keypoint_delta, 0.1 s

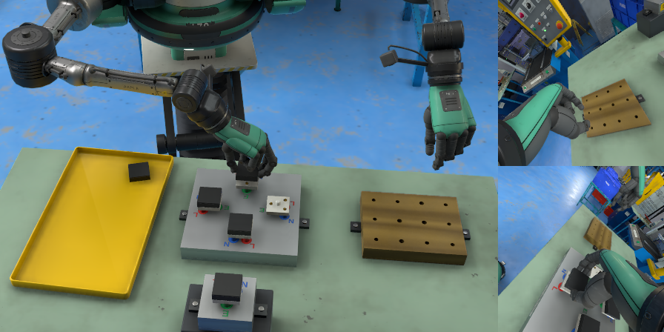R -1 912 983, 0 100 0, 100 0 -10, 38, tips 15 20 124, 23 73 125, 5 73 125, -10 42 56, -22 41 51. L 346 833 929, 1 100 1, -13 -1 99, 13, tips 15 -27 124, 15 -67 126, 7 -44 74, -10 -40 66, -21 -39 60. Base. Camera 997, 0 68 74, 100 0 0

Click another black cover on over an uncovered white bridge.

R500505498514499502484499506t503534489i499483496m500483494r500500501l500500501 L500500500499500505500500496t500500500i500500500m500500499r500500500l500500500 B500500500
